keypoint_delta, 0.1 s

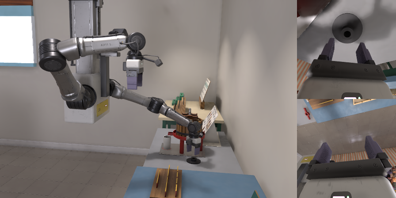R -53 134 1077, 0 100 0, -16 0 -99, 94. L 321 673 1739, 0 100 0, 60 0 -80, 61. Base. Camera 749, 0 18 98, 100 -2 0

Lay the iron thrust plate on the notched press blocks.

L505519503 B500500500
